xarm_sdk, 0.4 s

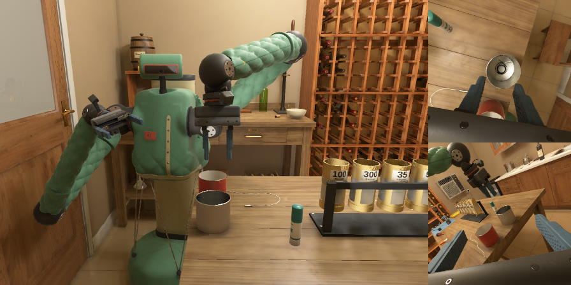R 620 52 1070, 58 81 -10, 78 -58 -24, 110. L 803 384 1048, 22 5 -97, 18 -98 -1, 45. Camera 1489 478 1259, -96 -14 -25, -15 99 0
right.set_servo_cartesian([620.2, 52.5, 1070.4, -112.2, -75.3, -13.9])
right.set_gripper_position(850)
left.set_servo_cartesian([802.8, 384.1, 1048.5, -179.4, -12.9, 10.0])
left.set_gripper_position(348)

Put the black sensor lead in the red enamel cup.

right.set_servo_cartesian([620.2, 53.2, 1070.3, -111.8, -75.4, -14.2])
left.set_servo_cartesian([818.1, 375.7, 995.2, -180.1, -0.5, 9.9])
